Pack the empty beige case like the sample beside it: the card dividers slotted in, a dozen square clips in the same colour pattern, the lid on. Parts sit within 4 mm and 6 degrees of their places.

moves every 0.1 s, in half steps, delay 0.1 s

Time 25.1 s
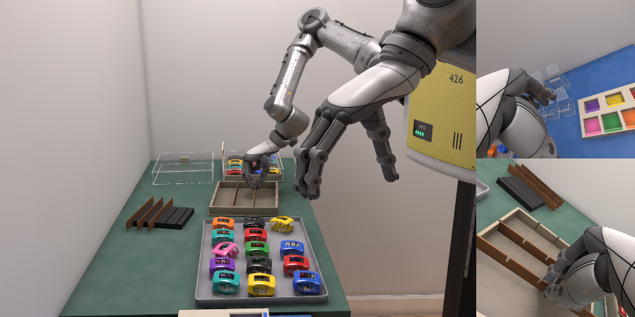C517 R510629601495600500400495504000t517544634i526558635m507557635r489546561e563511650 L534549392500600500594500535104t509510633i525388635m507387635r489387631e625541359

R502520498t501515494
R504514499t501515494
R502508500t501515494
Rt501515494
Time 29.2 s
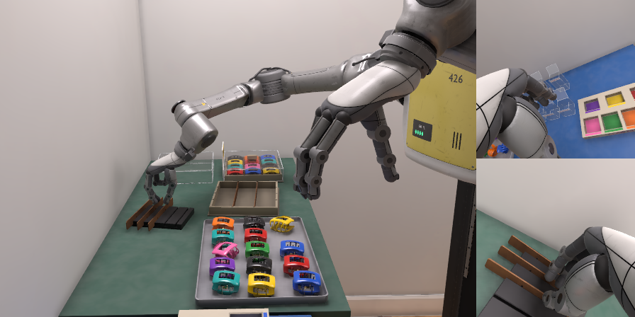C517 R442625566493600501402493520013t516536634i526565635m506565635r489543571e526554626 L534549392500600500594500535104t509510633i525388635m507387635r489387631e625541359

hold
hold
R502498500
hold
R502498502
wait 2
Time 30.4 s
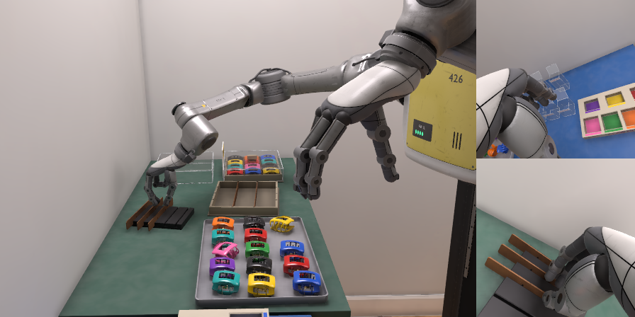C517 R441627566493600501402493519013t516536634i526565635m506565635r489543571e526555625 L534549392500600500594500535104t509510633i525388635m507387635r489387631e625541359

R500528500
R502514498
R502504500
hold
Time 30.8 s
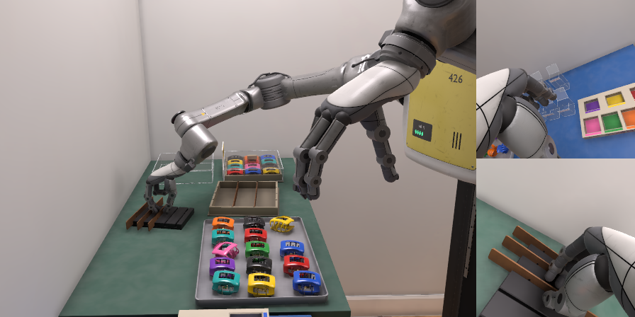C517 R441632566493600501402493520012t516537634i526565635m506565635r489543571e525558624 L534549392500600500594500535104t509510633i525388635m507387635r489387631e625541359

Rt500499501m501500501
Rt500500501i500499500m501499500
Rt501503500i500496500m500496500
Rt501504500m500495500
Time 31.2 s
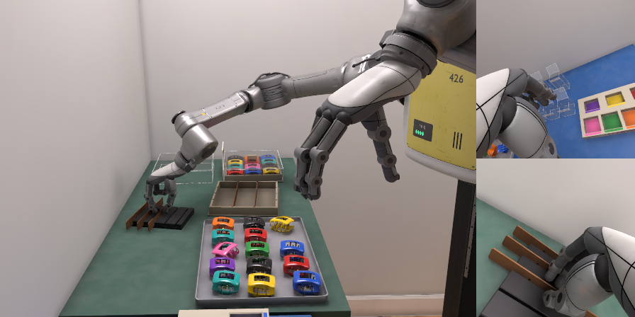C517 R441632566493600501402492520012t516537634i526565635m507565635r489543571e525558624 L534549392500600500594500535104t509510633i525388635m507387635r489387631e625541359

Rt501505500i500496500m500495500
Ri500495500m500495500
Rt501505500m500495500
Rt501505500i500495500m500496500
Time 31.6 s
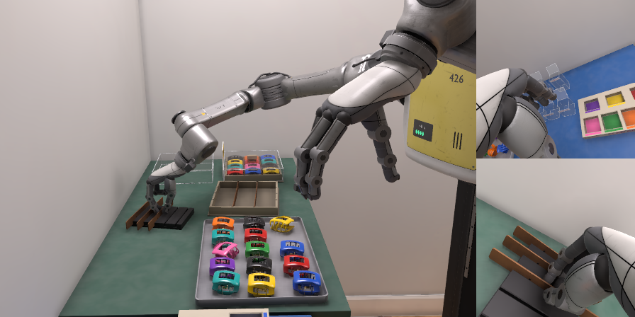C517 R441632566493600501402493519003t517540635i526560635m507559635r489543571e525558624 L535549392500600500594500535104t509510633i525388635m507387635r489387631e625541359

Rt500503500i500499500m500499500
Rt501507497i499497499m499497498r500500499
Rt501514494i498495497m499494496r500500497
Rt502518493i498493497m499492495
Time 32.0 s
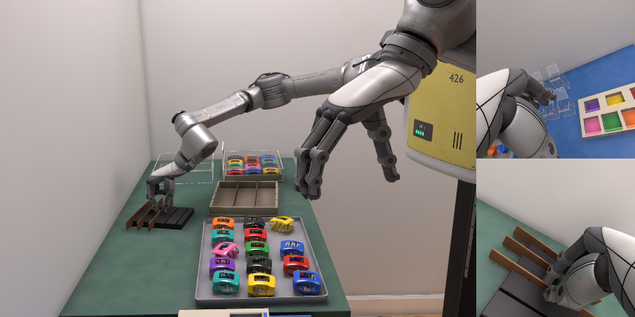C517 R441632566493600501402493519000t517542635i526557636m507557636r489543571e525558624 L535549392500600500594500535104t509510633i525388635m507387635r489387631e625541359

Rt501517494r500500497
R502498502t501516494r500500497
R502494502t501516494i498493497m499492496r500500497
R502480500t501515494r500500497
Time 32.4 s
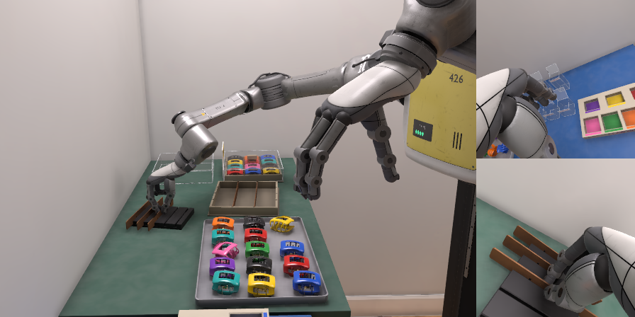C517 R441632566493600501402493519000t517544634i525557635m507557635r489543567e525558624 L534549392500600500594500535104t509510633i525388635m507387635r489387631e625541359

R502466500t501515494r500501497
R502456500t501515494m500492496r500501497
R506454501500502500500t501515494i499492497r500501497
R515464509500510500500t500515494r500501498
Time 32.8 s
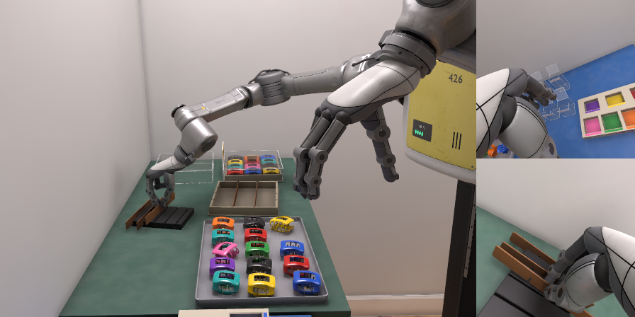C517 R441626566492600501402492520000t517544634i525557635m506556635r489544563e526555625 L534549392500600500594500535104t509510633i525388635m507387635r489387631e625541359

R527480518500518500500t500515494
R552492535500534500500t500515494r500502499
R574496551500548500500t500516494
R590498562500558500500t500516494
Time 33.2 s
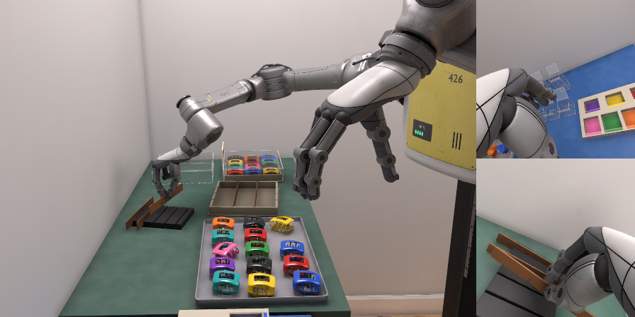C517 R447621571492600502406492534000t517543634i526557635m507556635r489546561e528551629 L534549392500600500594500535104t509510633i525388635m507387635r489387631e625541359

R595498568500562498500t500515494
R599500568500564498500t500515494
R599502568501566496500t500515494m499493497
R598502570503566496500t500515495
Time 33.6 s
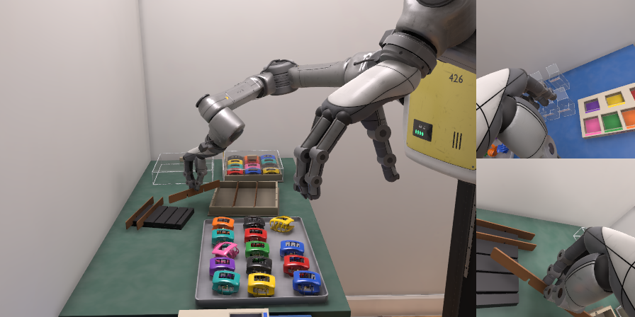C517 R467621585493600504431492572000t517543634i526557635m507556635r489547560e534548635 L534549392500600500594500535104t509510633i525388635m507387635r489387631e625541359

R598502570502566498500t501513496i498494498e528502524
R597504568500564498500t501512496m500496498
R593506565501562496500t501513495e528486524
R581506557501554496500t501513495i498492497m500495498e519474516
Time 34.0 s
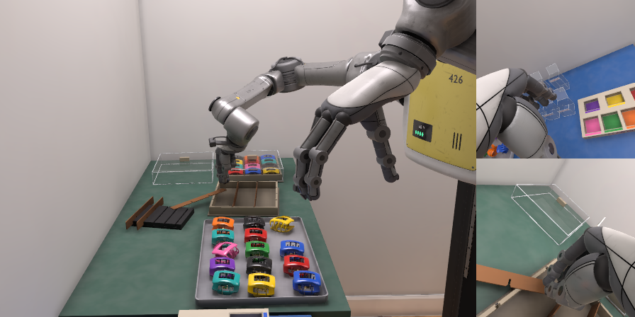C517 R488622600496600507473493596000t518548633i525557635m506553634r489547560e541547641 L534549392500600500594500535104t509510633i525388635m507387635r489387631e625541359

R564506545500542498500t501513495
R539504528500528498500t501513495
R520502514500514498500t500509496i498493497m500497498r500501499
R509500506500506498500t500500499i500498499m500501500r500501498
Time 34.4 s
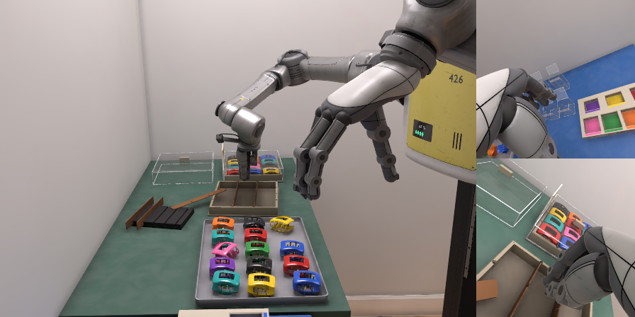C517 R502623610499600507504493600000t518548633i525557635m506552634r489547560e545542645 L534549392500600500594500535104t509510633i525388635m507387635r489387631e625541359

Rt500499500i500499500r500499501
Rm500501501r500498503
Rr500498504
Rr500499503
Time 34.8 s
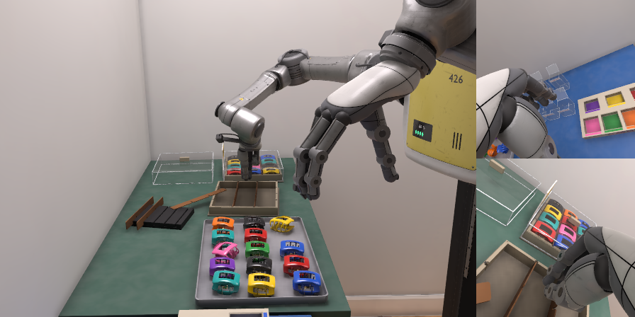C517 R503623610500600507507493600000t518546633i526557636m506554634r489546561e546542645 L534549392500600500594500535104t509510633i525388635m507387635r489387631e625541359

R500498498498498500500t500498500i500501500m500503500r500499504
R496498497496496499500t499493501i500506500m500509501r500499506
R486498497490492500500t498489501i500509500m500512501r500499506
R476498495480488500500i500509500m500510501r500499505
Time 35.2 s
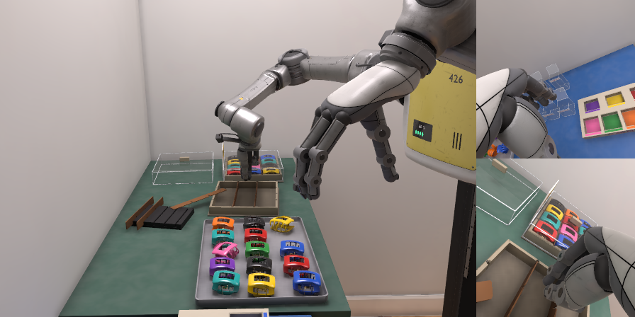C517 R502623610500600506505494600000t517544634i526558636m507557635r489544566e546541645 L534549392500600500594500535104t509510633i525388635m507387635r489387631e625541359

R467498491472482499500i500505500
R459498490468478496500m500502500
R455498489464478495500
R453498489463478493500
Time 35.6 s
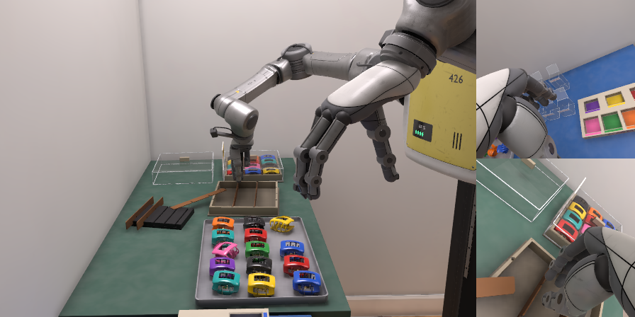C517 R495624608503599487493513599016t516535634i526566635m507567636r489543571e549537647 L534549392500600500594500535104t509510633i525388635m507387635r489387631e625541359

R451500488465476493500
R449498488465476493500
R451500488463478491500
R451500488466478487500
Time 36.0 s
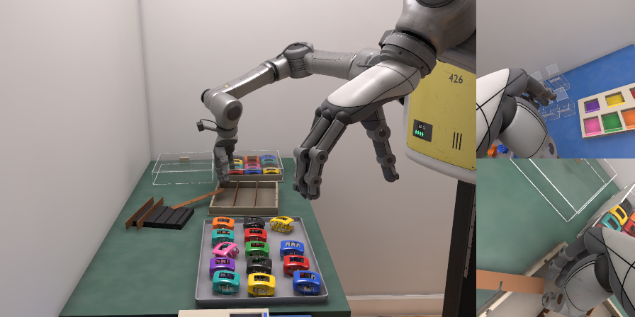C517 R484624604514592463478539589016t516534634i526567635m507567636r489543571e550537648 L534549392500600500594500535104t509510633i525388635m507387635r489387631e625541359

R452502486466478485500
R450502484466478485500
R450504486469478484500
R452504484471480484500
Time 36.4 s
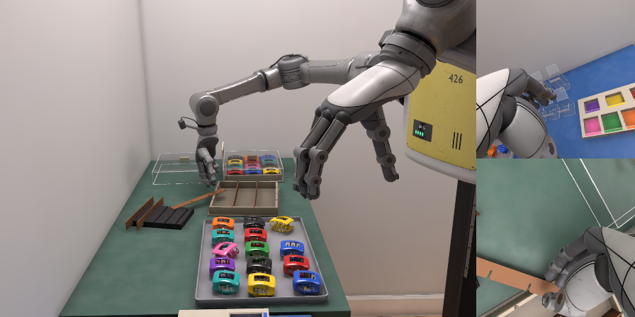C517 R474624600532577444471564571016t516534634i526567635m507567636r489543571e544547644 L534549392500600500594500535104t509510633i525388635m507387635r489387631e625541359

R456502483473482482500
R462502486479484484500
R474500489486488489500
R487502491491492494500
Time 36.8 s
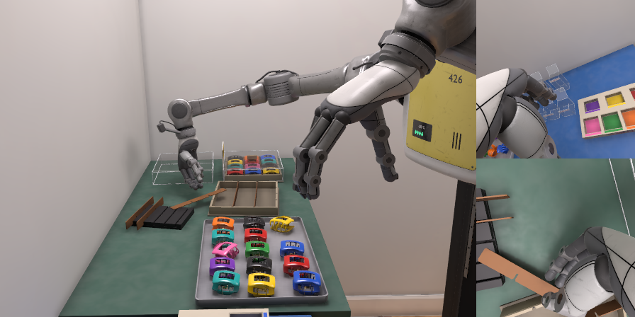C517 R464624597550558436472581552016t516534634i526567635m507567636r489543571e532558631 L534549392500600500594500535104t509510633i525388635m507387635r489387631e625541359

R496508497
R500518500
R502524500
R502528500
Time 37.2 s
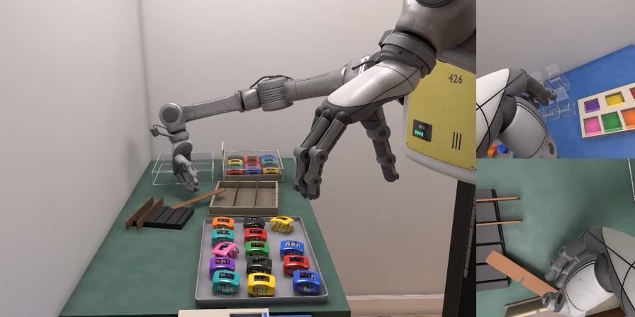C517 R462626596554554435473584547016t516534634i526567635m507567636r489543571e528561626 L534549392500600500594500535104t509510633i525388635m507387635r489387631e625541359

R502520498
R502510498
hold
hold
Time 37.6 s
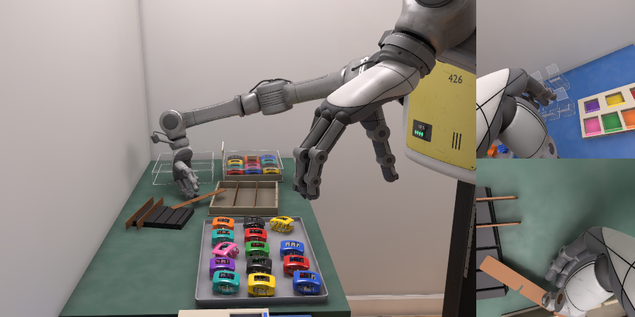C517 R462631596554554435472584547016t516534634i526567635m507567636r489543571e527563625 L534549392500600500594500535104t509510633i525388635m507387635r489387631e625541359

hold
hold
R502502498
R504506499
R504508499500498500500
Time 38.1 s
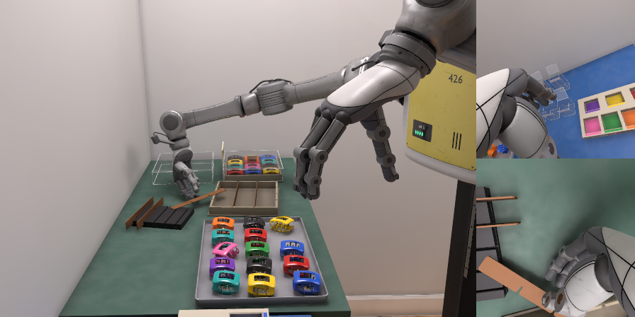C517 R462632596553554435472584548016t516534634i526567635m507567636r489543571e527563625 L534549392500600500594500535104t509510633i525388635m507387635r489387631e625541359

R505508497
R508504489
R514502482
R516500481m501504501
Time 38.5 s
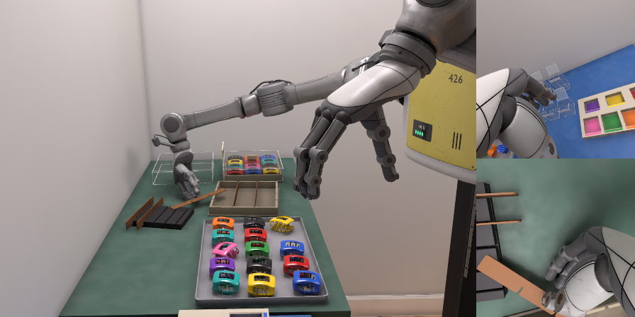C517 R463633595554555436472583548014t516534634i526567635m506564634r489543571e528564625 L534549392500600500594500535104t509510633i525388635m507387635r489387631e625541359

R516500483
R513500486m501505502
R508500491m500506502
hold
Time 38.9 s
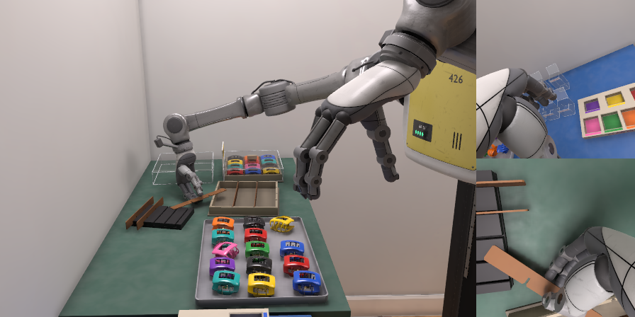C517 R465633592554555436472583548015t516534634i526567635m507564634r489543571e529564627 L534549392500600500594500535104t509510633i525388635m507387635r489387631e625541359

Rm500506502
Rm500507502
hold
Rt500502500i500498500m500502501
R504498499t501506500i500495500m500497501
R504496499i500495500
Rt501505500i500494500m500495500
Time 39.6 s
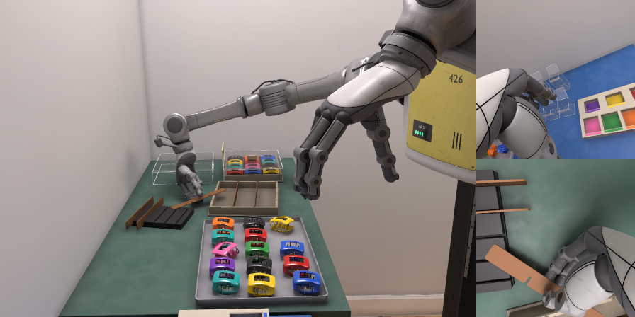C517 R465633592554555436472583548010t516538635i526564636m507564636r489543571e530564627 L534549392500600500594500535104t509510633i525388635m507387635r489387631e625541359

Rt501505500i500494500m500494500
Rt501504500i500494500m500494500
Rt501505500i500495500m500495500
Rt500504499i499498499m500499499
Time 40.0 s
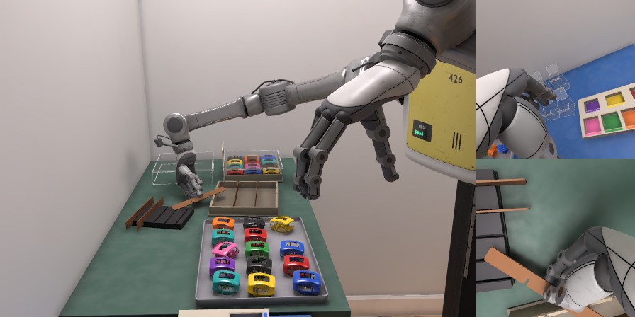C517 R466632592554554436472584547001t517541635i526558636m507558636r489543571e530564627 L534549392500600500594500535104t509510633i525388635m507387635r489387631e625541359

Rt501507497i499498498m500499498r500500497
Rt501507497
R503498496t501506498r500500497
Rt500505498r500500497
